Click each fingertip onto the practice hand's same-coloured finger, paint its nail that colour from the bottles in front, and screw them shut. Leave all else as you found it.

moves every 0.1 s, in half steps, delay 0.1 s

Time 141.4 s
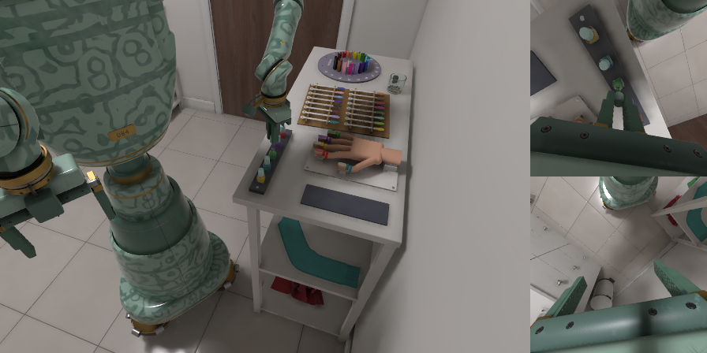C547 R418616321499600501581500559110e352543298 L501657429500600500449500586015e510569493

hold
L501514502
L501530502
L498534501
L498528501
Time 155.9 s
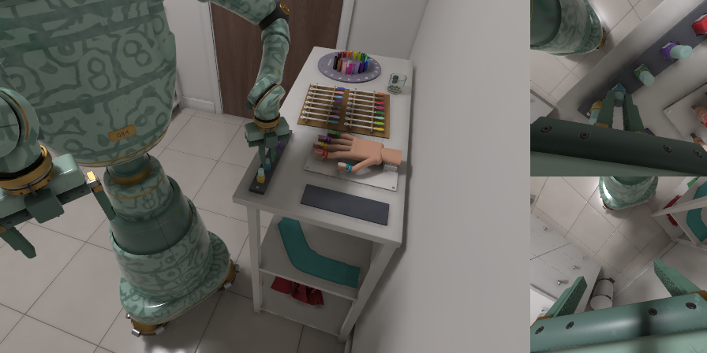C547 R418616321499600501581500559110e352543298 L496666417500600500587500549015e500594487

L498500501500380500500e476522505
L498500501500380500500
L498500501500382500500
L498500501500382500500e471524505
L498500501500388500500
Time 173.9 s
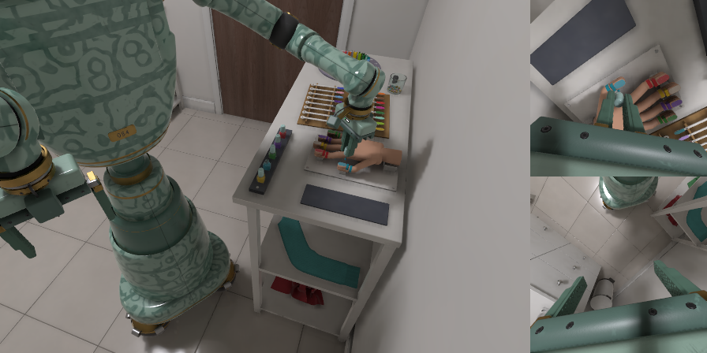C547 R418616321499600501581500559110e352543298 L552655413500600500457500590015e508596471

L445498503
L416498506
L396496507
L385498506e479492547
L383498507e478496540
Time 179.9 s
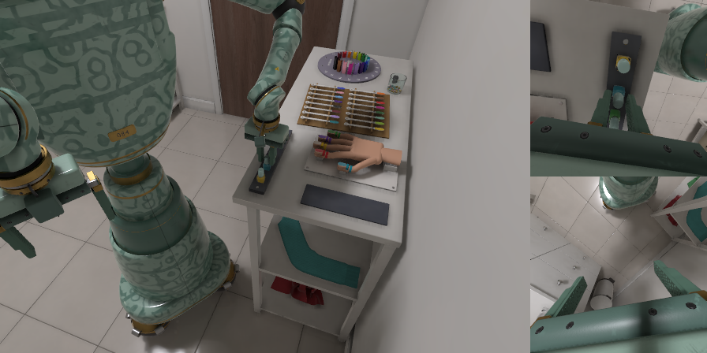C547 R418615321499600501581500559110e351543298 L496667417500600500406500535025e511583482

L499498503500382500500
L498496501500376500500
L500496500500376500500
L500498500500376500500
L500500500499376498500
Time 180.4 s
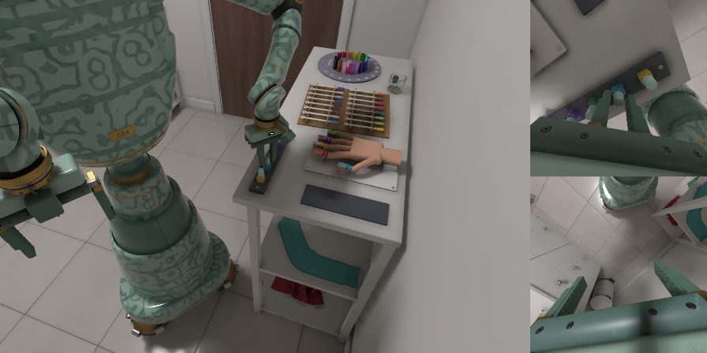C547 R418616321499600501581500559110e352543298 L496666417500600500423500436025e510584483

L500500500499376498500e488512508
L499498503500378500500
L498498501500378500500
L500500500500376500500
L500500500500376500500
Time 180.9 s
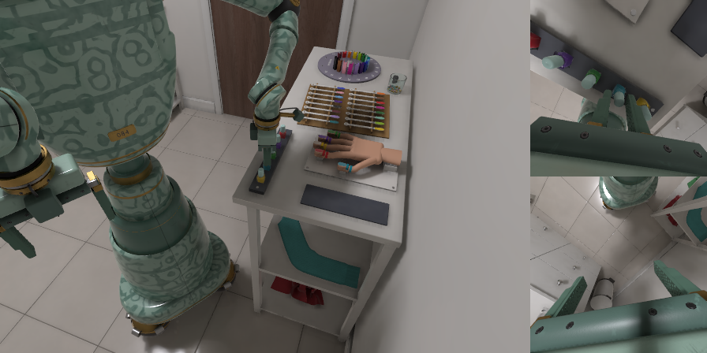C547 R418616321499600501581500559110e352543298 L496666417500600500523500403025e507587484

L500500500500376500500e487514506
L498500501499376498500
L500500500499376498500
L500498500500376500500
L498500501500376500500e483518506
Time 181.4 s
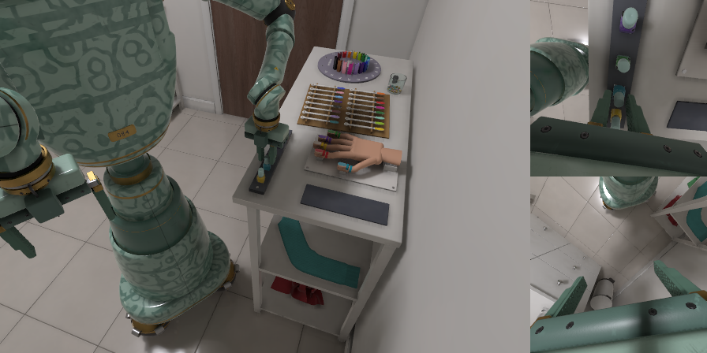C547 R418616321499600501581500559110e352543298 L497666417500600500598500478025e504590486

L500500500500376500500
L501500502500378500500
L500498500499378498500e479518506
L500500500499376498500
L498500501500384500500
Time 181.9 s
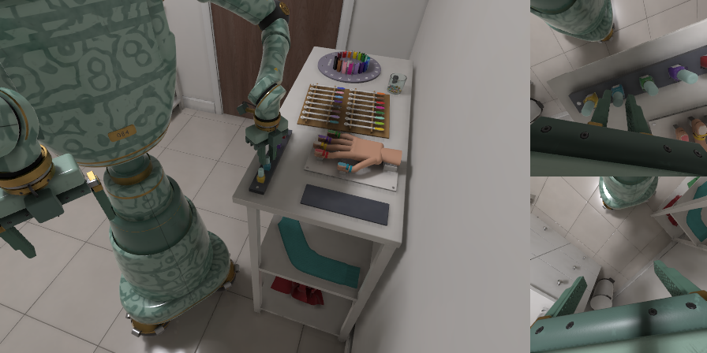C547 R418615321499600501581500559110e352543298 L496666417500600500563500578025e499595487

L498500501500426500500
L500500500500472500482
hold
L500498500500500500500
hold
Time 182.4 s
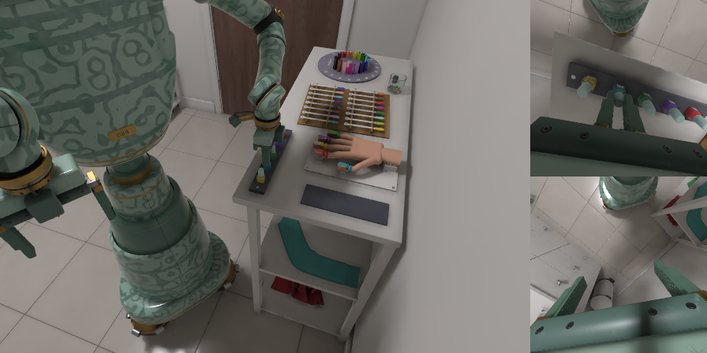C547 R418616321499600501581500559110e352543298 L496666417500600500523500597015e497596488

L500500500500508500500
L500500500500550500500
L500500500500594500500e514488497
L500500500500618500500
L498500501500624500500
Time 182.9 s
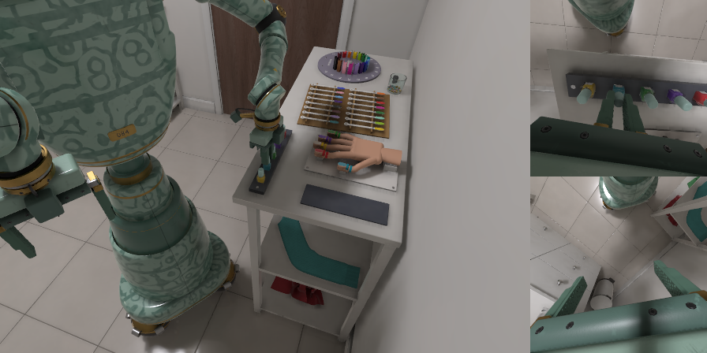C547 R418616321499600501581500559110e352543298 L497666417500600500563500578015e500594487

L498500501500624500500
L498500501501624502500e515486495
L498500501501624502500
L498500501503624501500
L498500501502624499500
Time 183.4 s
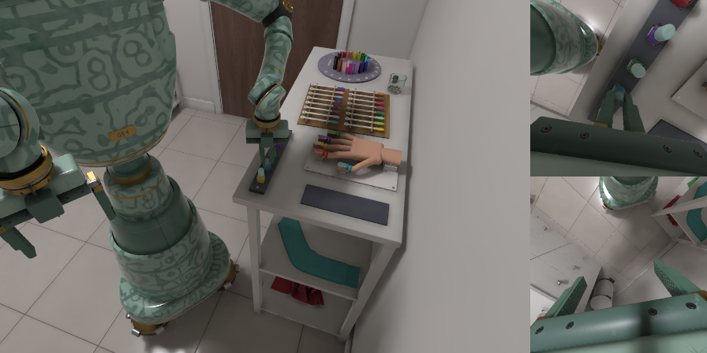C547 R418616321499600501581500559110e352543298 L497666417500600500597500477015e505589485

L498500501501622502500
L498500501501622502500
L498500501501624502500e507492496
L499500503500624500500
L499500503500624500500
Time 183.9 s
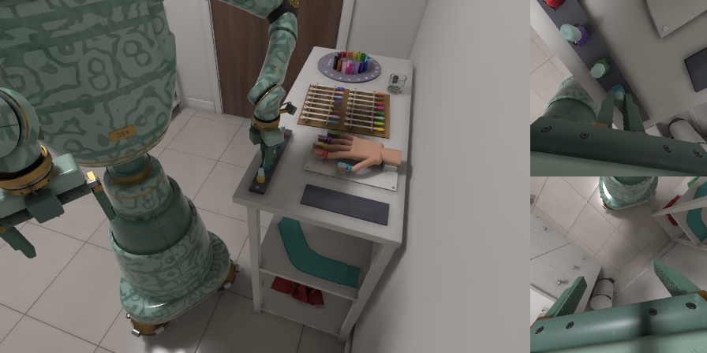C547 R418616321499600501581500559110e352543298 L496666417500600500523500403015e507586484

L501500502502624499500
L501500502502624499500
L501500502502624499500
L501500502502624499500
L501500502502624499500e503498496
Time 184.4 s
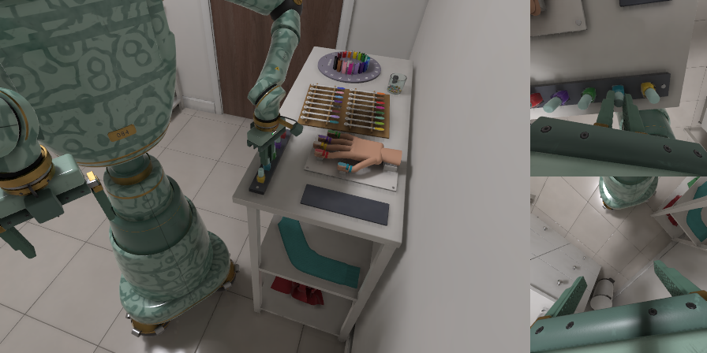C547 R418616321499600501581500559110e352543298 L496667417500600500423500436015e510584482

L501500502502626499500
L501500502500626500500
L500500500500620500500
L500500500500578500500
L500500500500534500500
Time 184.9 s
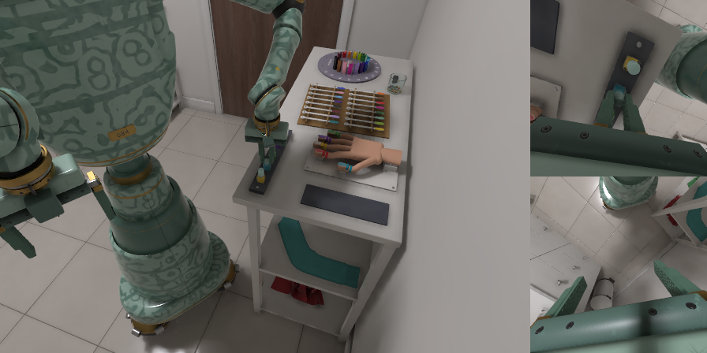C547 R418616321499600501581500559110e352543298 L496667417500600500406500533015e511582482

hold
hold
L500500500500504500510
hold
hold
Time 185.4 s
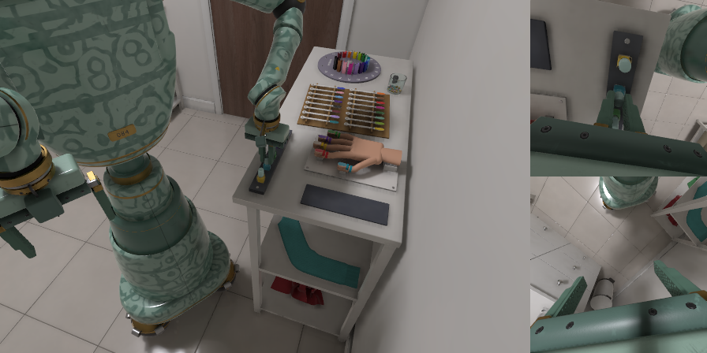C547 R418616321499600501581500559110e352543298 L497667417500600500408500539025e511582481

L498500501
L498496501
L498480501
L498464496500502500500
L490462471500508500503
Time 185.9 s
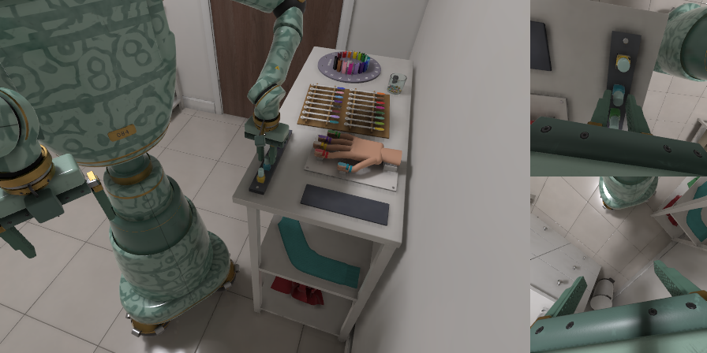C547 R418616321499600501581500559110e352543298 L496664417500600500409500541025e512580482

L482472446500514500500
L478486439500516500500
L484496450500512500500
L490500471500506500500
hold
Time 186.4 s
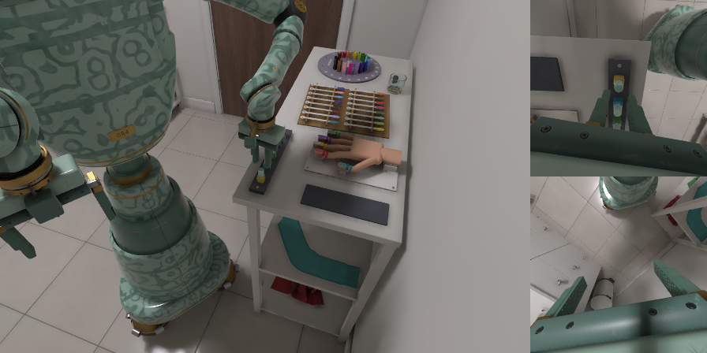C547 R418616321499600501581500559110e352543298 L492659405500600500413500550028e512589473

hold
hold
L498514501
L498528501
L498534501
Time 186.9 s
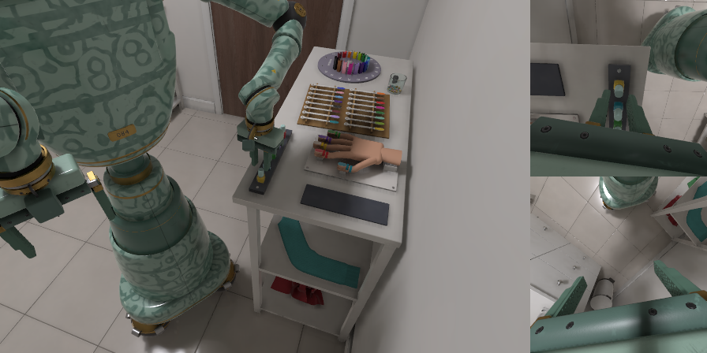C547 R418616321499600501581500559110e352543298 L492661405500600500414500550028e511590473

L500532500
L501520502
L499506503500502500479
hold
L498498501500500500500
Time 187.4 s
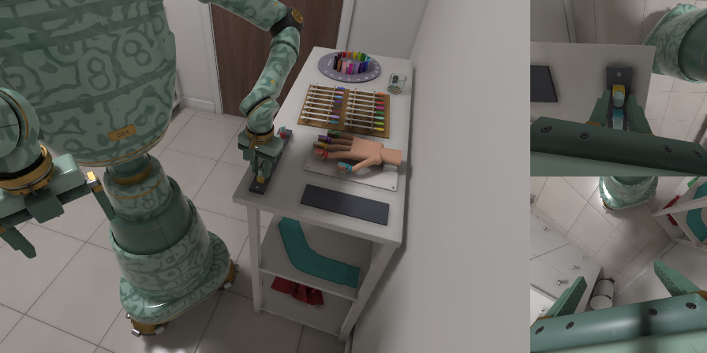C547 R418616321499600501581500559110e352543298 L492667405500600500414500551015e510592472

hold
L500500500500492500500
L499500498500452500500e493510504
L499498498500408500500
L498498501500386500500
